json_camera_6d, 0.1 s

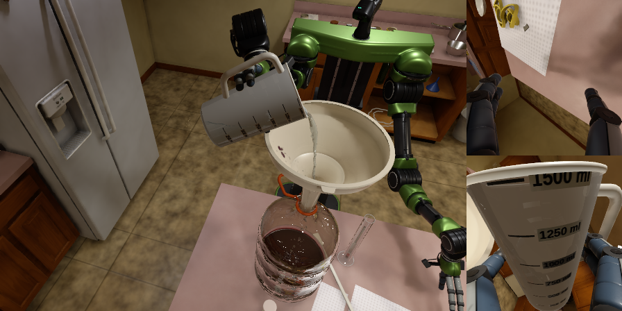R 47 -102 622, -10 71 -70, -42 -67 -61, 97, tips 0 -58 145, 12 57 147, -12 55 147. L 750 491 1066, 2 100 8, 31 -8 95, 126, tips 0 75 145, 12 -74 147, -12 -74 147. Camera 2114, 0 -69 -72
{"right": {"position": [0.047, -0.102, 0.622], "rotation": [0.901, -0.234, -0.364, -0.421, -0.669, -0.612], "gripper": 0.097, "thumb": [0.000, -0.058, 0.145], "index": [0.012, 0.057, 0.147], "middle": [-0.012, 0.055, 0.147]}, "left": {"position": [0.750, 0.491, 1.066], "rotation": [-0.950, -0.002, 0.313, 0.312, -0.079, 0.947], "gripper": 0.126, "thumb": [0.000, 0.075, 0.145], "index": [0.012, -0.074, 0.147], "middle": [-0.012, -0.074, 0.147]}}

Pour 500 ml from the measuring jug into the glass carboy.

{"right": {"position": [0.049, -0.104, 0.620], "rotation": [0.921, -0.206, -0.329, -0.376, -0.689, -0.620], "gripper": 0.083, "thumb": [0.000, -0.030, 0.145], "index": [0.012, 0.035, 0.147], "middle": [-0.012, 0.035, 0.147]}, "left": {"position": [0.750, 0.490, 1.066], "rotation": [-0.950, -0.002, 0.312, 0.311, -0.078, 0.947], "gripper": 0.126, "thumb": [0.000, 0.075, 0.145], "index": [0.012, -0.074, 0.147], "middle": [-0.012, -0.074, 0.147]}}
